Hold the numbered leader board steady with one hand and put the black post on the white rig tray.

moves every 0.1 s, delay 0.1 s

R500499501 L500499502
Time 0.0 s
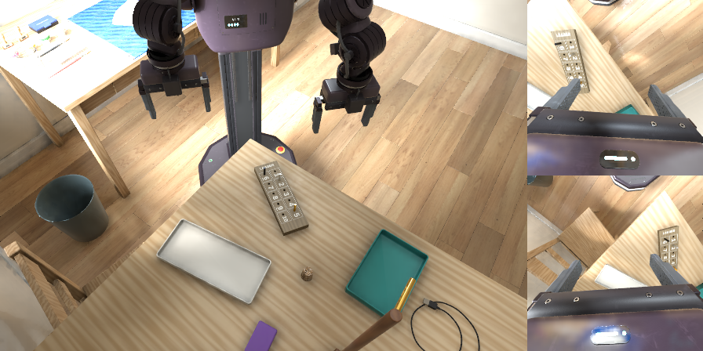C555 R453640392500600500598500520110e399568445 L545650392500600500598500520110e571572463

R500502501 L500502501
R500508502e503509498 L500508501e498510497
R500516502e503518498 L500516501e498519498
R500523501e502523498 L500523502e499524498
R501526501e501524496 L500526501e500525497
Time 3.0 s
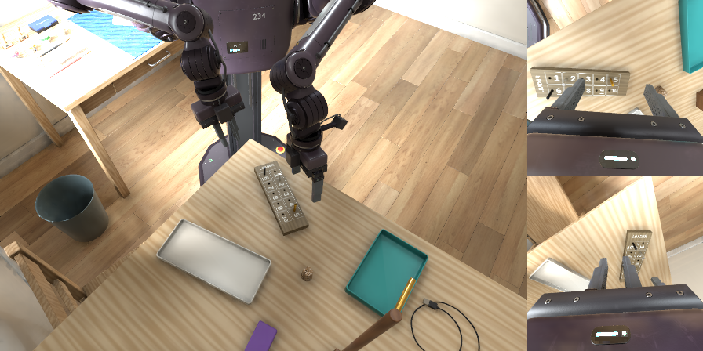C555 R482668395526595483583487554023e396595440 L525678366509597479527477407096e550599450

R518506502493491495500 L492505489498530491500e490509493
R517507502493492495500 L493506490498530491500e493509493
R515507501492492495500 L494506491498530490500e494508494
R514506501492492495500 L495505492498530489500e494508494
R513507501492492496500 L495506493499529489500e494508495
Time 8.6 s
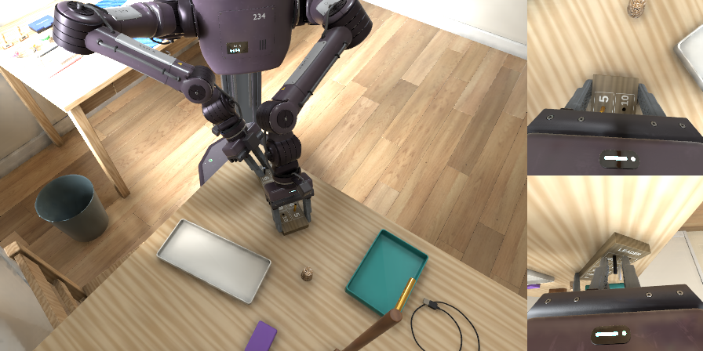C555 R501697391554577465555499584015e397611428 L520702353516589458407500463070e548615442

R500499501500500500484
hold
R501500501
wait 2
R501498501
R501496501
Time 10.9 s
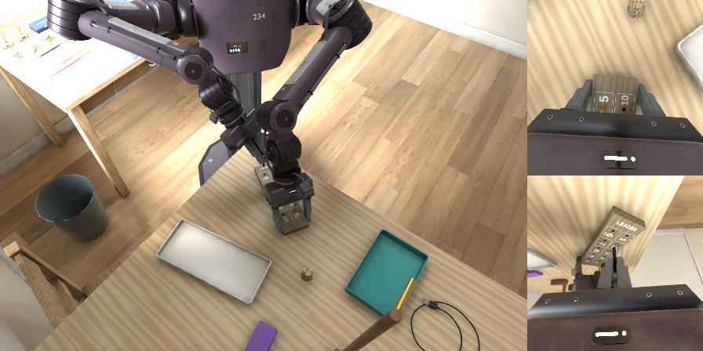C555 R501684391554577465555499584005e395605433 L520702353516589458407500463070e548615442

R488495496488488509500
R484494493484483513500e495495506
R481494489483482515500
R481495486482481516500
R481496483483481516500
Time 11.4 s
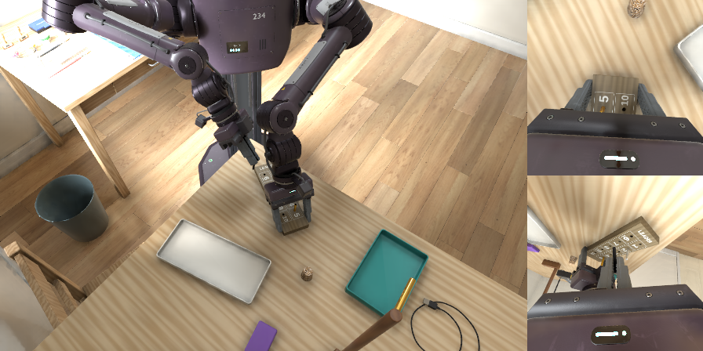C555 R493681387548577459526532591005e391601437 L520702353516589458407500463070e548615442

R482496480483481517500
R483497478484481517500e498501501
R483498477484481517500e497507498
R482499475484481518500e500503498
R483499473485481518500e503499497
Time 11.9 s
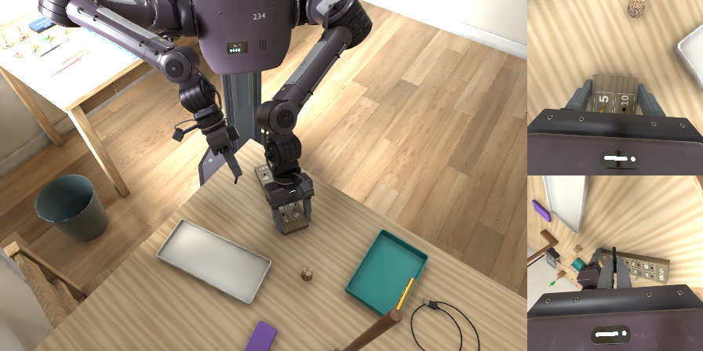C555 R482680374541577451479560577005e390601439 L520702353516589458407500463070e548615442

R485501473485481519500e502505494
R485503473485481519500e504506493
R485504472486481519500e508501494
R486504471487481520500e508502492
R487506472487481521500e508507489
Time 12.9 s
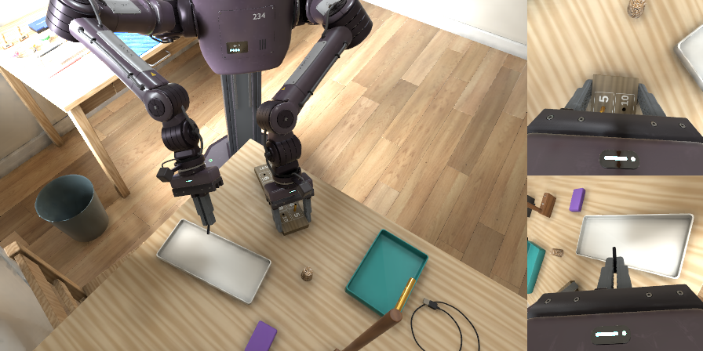C555 R468686344526573437408538506005e396605432 L520702353516589458407500463070e548614442

R494512481490484520500e510511488
R496511485492487517500e510510490
R498508491495491512500e509506493
R499505496497494508500
R500501499
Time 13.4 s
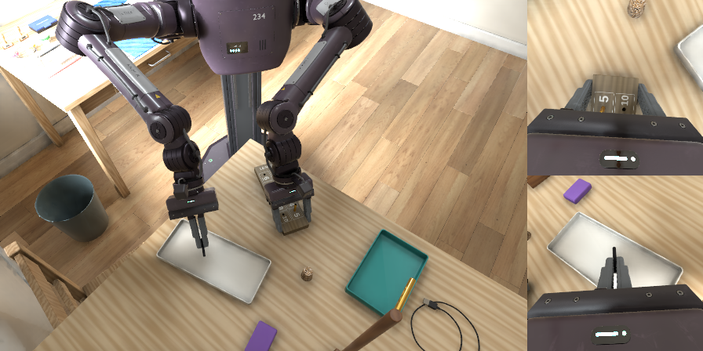C555 R465693333519570431403503476005e401610427 L520702353516589458407500463070e548614442

hold
hold
R500503501499500500500
R500508501
R500512501
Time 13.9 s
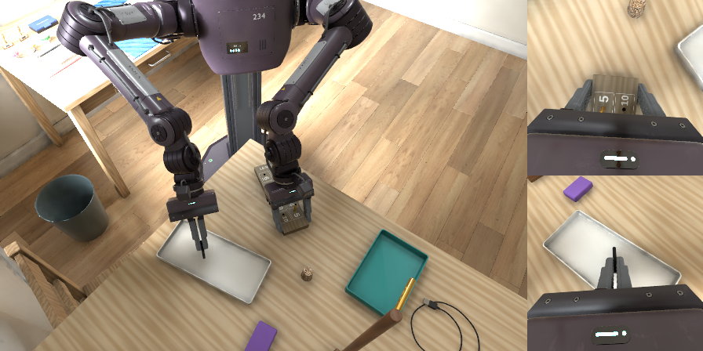C555 R464695333519569430403500474005e401611426 L520702353516589458407500463070e548614442

R501513501
R501510501
R500506501500501500511
R500503501
R501500501
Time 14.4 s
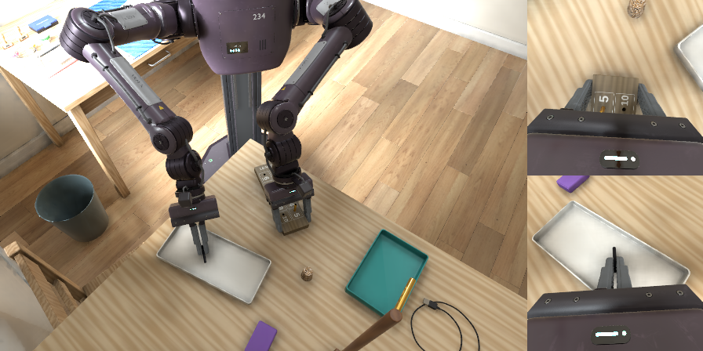C555 R464700333518569430403500475005e402613425 L520702353516589458407500463070e548614442

hold
hold
hold
hold
hold
R501495502 L501500501500500500526
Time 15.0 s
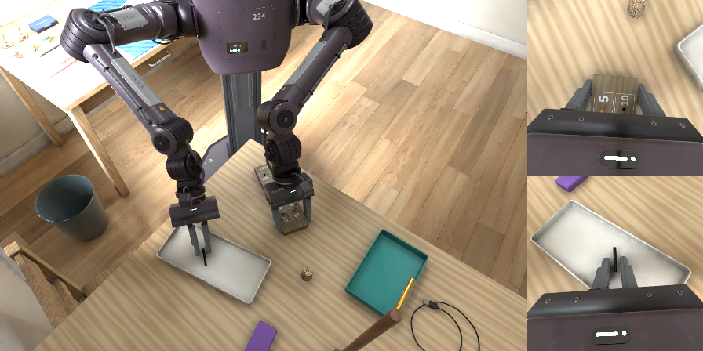C555 R464700333518569430403500475016e402613425 L520702353516589458407500463070e548614442

R500489504
R499480506
R499473508500500501540
R499469510500500501540
R498469511500500500540
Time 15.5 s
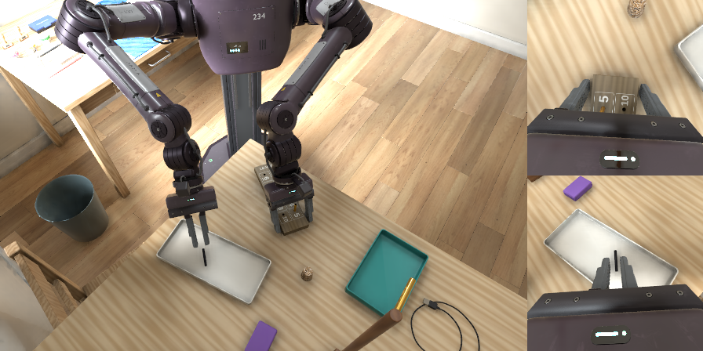C555 R464691335518569430403500475016e400609427 L520702353516589458407500463087e548615442

R498469512500500500540e491491510 L501493502
R498472512500500500540e489497508 L500486504
R499479509e491501505 L499475506
R499487506e495503501 L498466507
R500493504 L499461508
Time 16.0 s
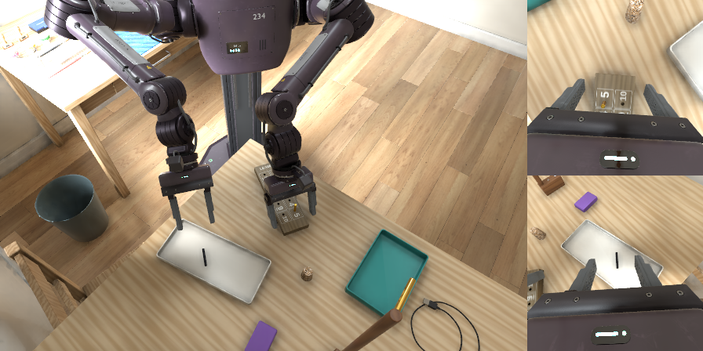C555 R462677341518569430403500475070e393605434 L519692355516589458407500463096e549609444

L499462509
L499472507
L499483504
L500492503
hold
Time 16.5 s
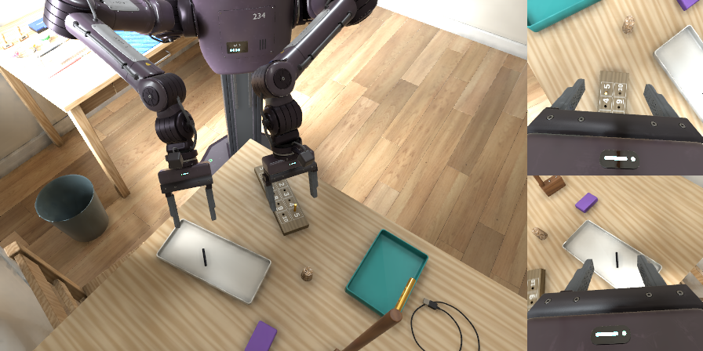C555 R462676341518569430403500475070e393605434 L518680357516589458407499463096e549603448

hold
hold
hold
hold
hold
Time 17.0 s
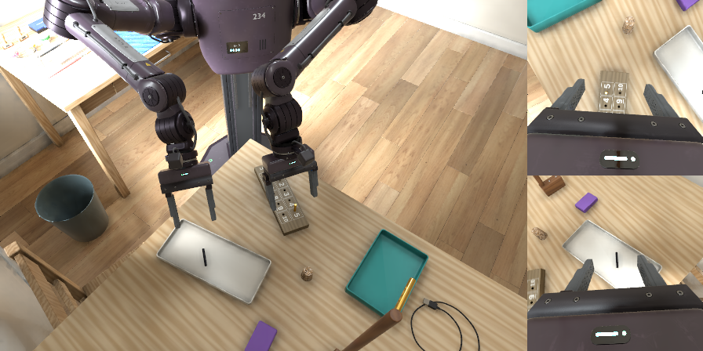C555 R462676341518569430403500475070e393605434 L519679358516589458407500463096e549603448

hold
hold
hold
hold
hold
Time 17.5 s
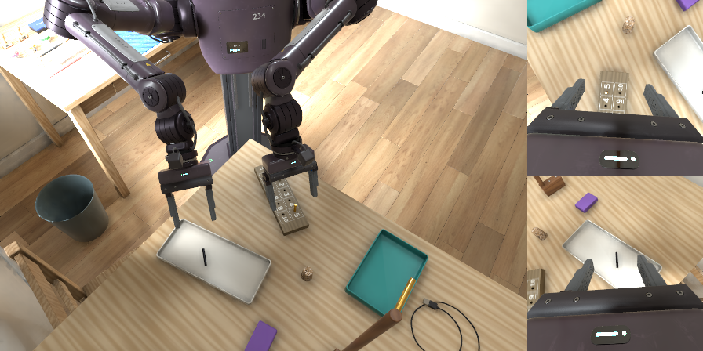C555 R462676341518569430403500475070e393605434 L519679358516589458407500463096e549603448

done
